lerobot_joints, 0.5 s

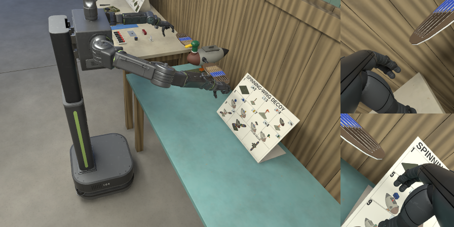R joints 89 49 -116 74 31 -19 76, 700 -321 969, 35 2 -94, 93 6 35, 60, tips 12 3 105, 20 77 106, 6 75 106, -9 34 55, -18 33 49. L joints 36 57 -32 75 50 -34 14, 647 465 968, 35 3 -94, -93 -7 -35, 61, tips 12 -3 105, 20 -77 106, 5 -75 106, -8 -34 55, -18 -33 50. Torso joints 782. Base. Camera -42 -1338 1888, 29 68 -67, 94 -33 8
{"right_j1.pos": 89.3, "right_j2.pos": 48.9, "right_j3.pos": -116.2, "right_j4.pos": 74.4, "right_j5.pos": 31.5, "right_j6.pos": -19.1, "right_j7.pos": 75.7, "right_grip.pos": 75, "right_thumb_x.pos": 12.3, "right_thumb_y.pos": 2.9, "right_thumb_z.pos": 104.5, "right_index_x.pos": 20.3, "right_index_y.pos": 76.7, "right_index_z.pos": 105.8, "right_middle_x.pos": 5.8, "right_middle_y.pos": 75.1, "right_middle_z.pos": 105.6, "right_ring_x.pos": -8.6, "right_ring_y.pos": 34.2, "right_ring_z.pos": 55.1, "right_little_x.pos": -18.4, "right_little_y.pos": 33.3, "right_little_z.pos": 49.4, "left_j1.pos": 36.4, "left_j2.pos": 56.5, "left_j3.pos": -32.3, "left_j4.pos": 74.7, "left_j5.pos": 49.8, "left_j6.pos": -34.4, "left_j7.pos": 14.3, "left_grip.pos": 75, "left_thumb_x.pos": 12.2, "left_thumb_y.pos": -2.6, "left_thumb_z.pos": 104.9, "left_index_x.pos": 20.5, "left_index_y.pos": -77.1, "left_index_z.pos": 105.8, "left_middle_x.pos": 5.1, "left_middle_y.pos": -75.0, "left_middle_z.pos": 105.6, "left_ring_x.pos": -8.5, "left_ring_y.pos": -34.0, "left_ring_z.pos": 55.5, "left_little_x.pos": -17.7, "left_little_y.pos": -32.8, "left_little_z.pos": 49.6, "t1.pos": 781.7, "forward.pos": 0.0, "left.pos": 0.0, "turn_left.pos": 0.0}

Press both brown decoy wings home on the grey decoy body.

{"right_j1.pos": 95.4, "right_j2.pos": 64.3, "right_j3.pos": -117.6, "right_j4.pos": 95.2, "right_j5.pos": 28.6, "right_j6.pos": -25.4, "right_j7.pos": 74.4, "right_grip.pos": 75, "right_thumb_x.pos": 12.3, "right_thumb_y.pos": 3.0, "right_thumb_z.pos": 104.5, "right_index_x.pos": 19.8, "right_index_y.pos": 75.7, "right_index_z.pos": 105.9, "right_middle_x.pos": 5.8, "right_middle_y.pos": 75.3, "right_middle_z.pos": 105.6, "right_ring_x.pos": -8.6, "right_ring_y.pos": 34.2, "right_ring_z.pos": 55.2, "right_little_x.pos": -18.5, "right_little_y.pos": 33.5, "right_little_z.pos": 48.7, "left_j1.pos": 19.5, "left_j2.pos": 73.4, "left_j3.pos": -25.2, "left_j4.pos": 93.7, "left_j5.pos": 50.1, "left_j6.pos": -32.2, "left_j7.pos": 28.6, "left_grip.pos": 75, "left_thumb_x.pos": 12.3, "left_thumb_y.pos": -3.5, "left_thumb_z.pos": 104.3, "left_index_x.pos": 20.2, "left_index_y.pos": -76.3, "left_index_z.pos": 105.9, "left_middle_x.pos": 5.0, "left_middle_y.pos": -75.2, "left_middle_z.pos": 105.7, "left_ring_x.pos": -8.5, "left_ring_y.pos": -34.0, "left_ring_z.pos": 55.4, "left_little_x.pos": -18.2, "left_little_y.pos": -32.8, "left_little_z.pos": 49.2, "t1.pos": 783.8, "forward.pos": 0.1, "left.pos": 0.1, "turn_left.pos": 0.0}
